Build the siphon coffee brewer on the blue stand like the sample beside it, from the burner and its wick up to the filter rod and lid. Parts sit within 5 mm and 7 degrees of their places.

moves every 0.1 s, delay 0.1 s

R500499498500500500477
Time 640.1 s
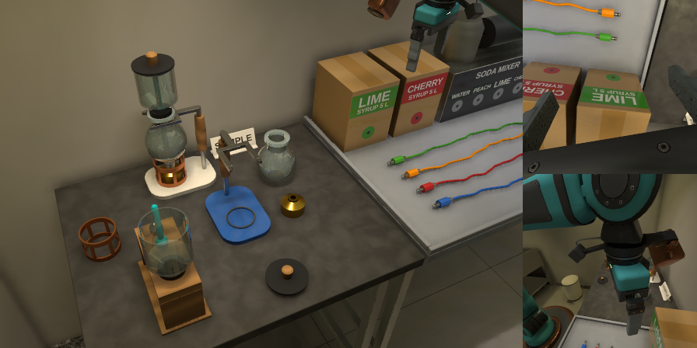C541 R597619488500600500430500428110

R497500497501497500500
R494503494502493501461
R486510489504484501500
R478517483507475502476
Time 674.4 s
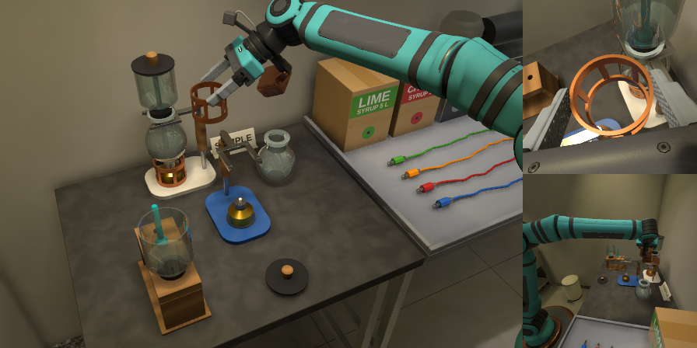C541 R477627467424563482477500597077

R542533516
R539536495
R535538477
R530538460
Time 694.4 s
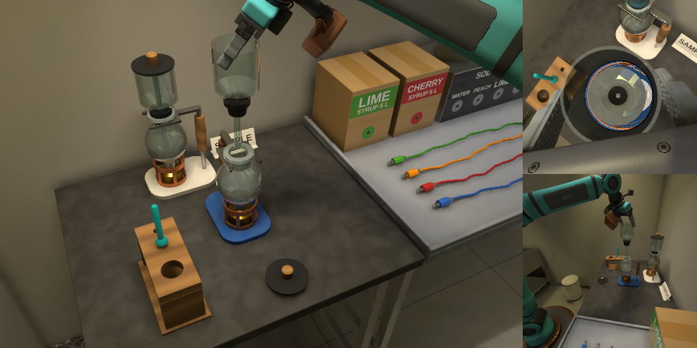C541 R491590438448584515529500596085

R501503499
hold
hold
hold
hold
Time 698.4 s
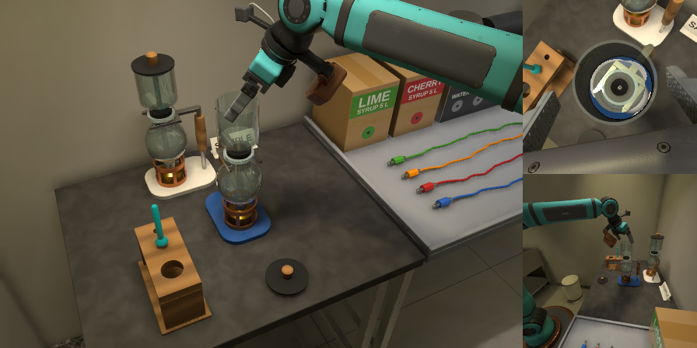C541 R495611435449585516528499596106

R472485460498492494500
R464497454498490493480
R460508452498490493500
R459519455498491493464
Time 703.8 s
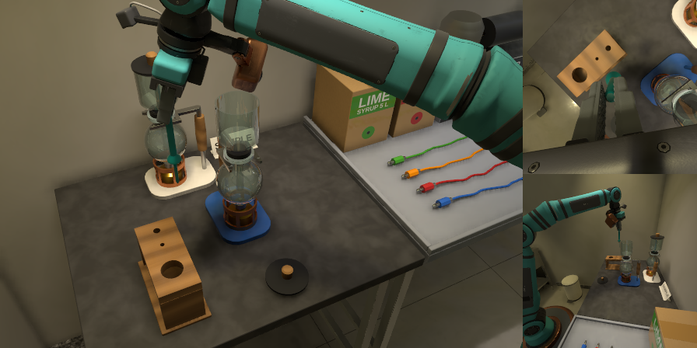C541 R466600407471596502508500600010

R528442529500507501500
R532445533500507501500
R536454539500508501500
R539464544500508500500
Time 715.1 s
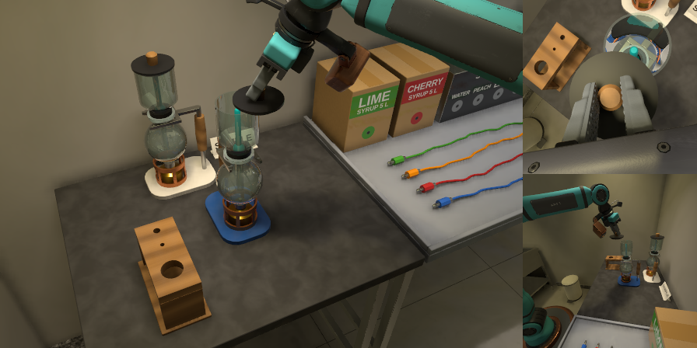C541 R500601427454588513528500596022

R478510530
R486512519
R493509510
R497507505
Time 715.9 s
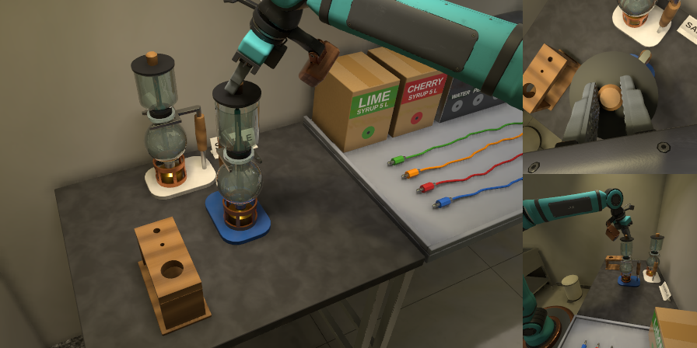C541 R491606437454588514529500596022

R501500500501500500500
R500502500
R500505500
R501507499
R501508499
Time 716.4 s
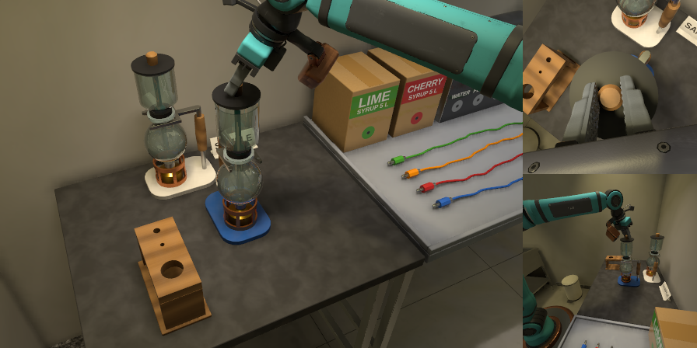C541 R491607438454587515529499596022

R501507499
R501505500
R501503500
hold
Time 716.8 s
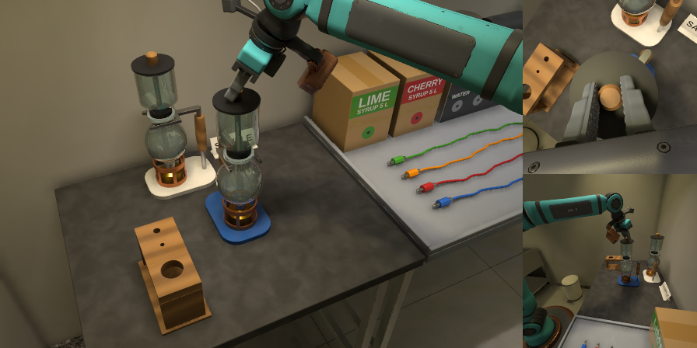C541 R491610438454587514529499596022

hold
hold
R501499499500500500522
hold
hold
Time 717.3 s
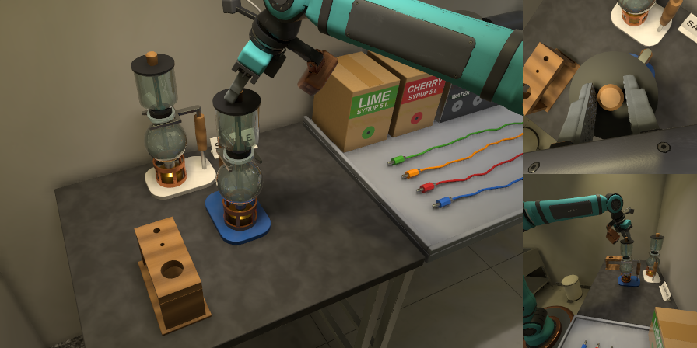C541 R491610438454588514529500596039

hold
R503495499
R506489498
R511477497
R517463495
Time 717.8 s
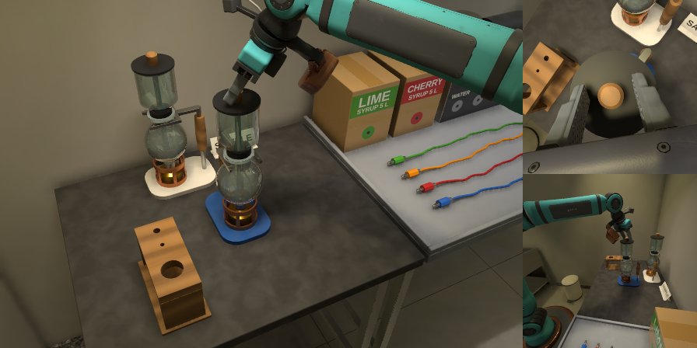C541 R492609437454588514529500596044

R522451493
R523443493
R521444493
R517451494
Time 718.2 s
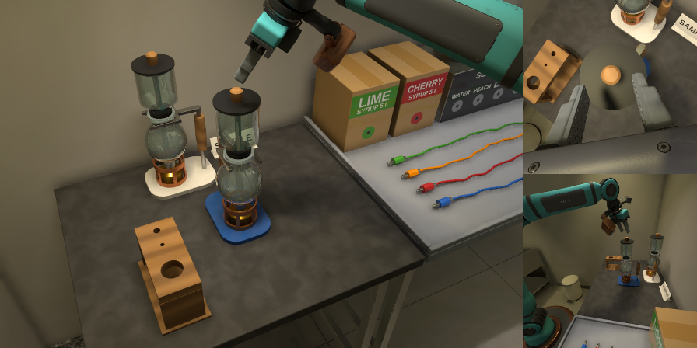C541 R498595436454587514529499596044

R512463495
R508474497
R505484498
R504490499
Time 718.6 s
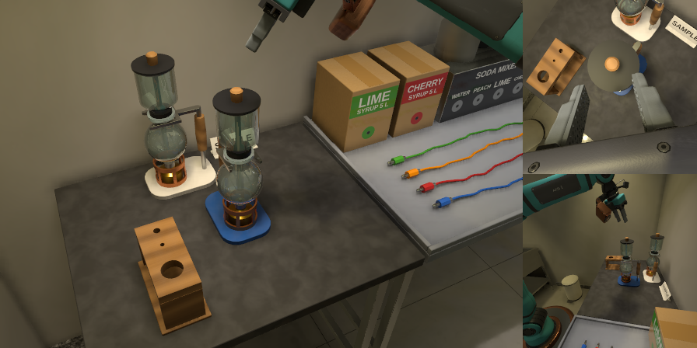C541 R502581434454588514529500596044

R503494499
hold
hold
hold
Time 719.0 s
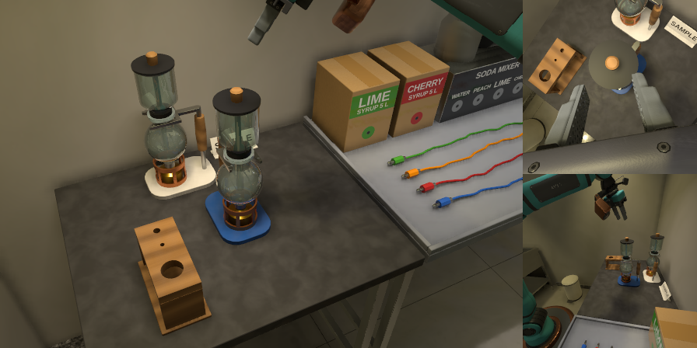C541 R503578434454588514529500596044

hold
hold
hold
hold
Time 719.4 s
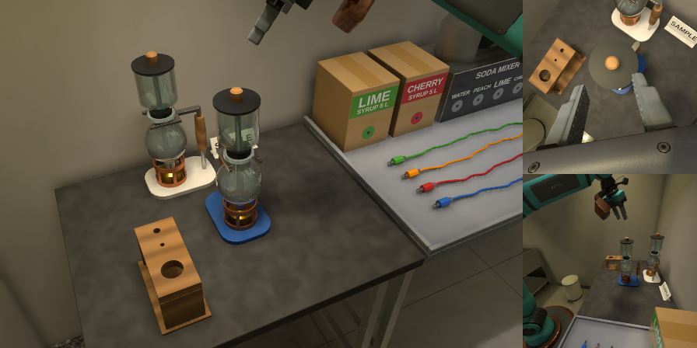C541 R503578434454587514529500596044

hold
hold
hold
hold
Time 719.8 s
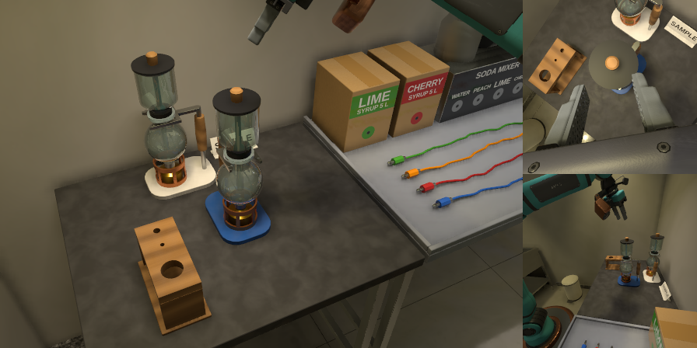C541 R503578434454587514529500596044

done
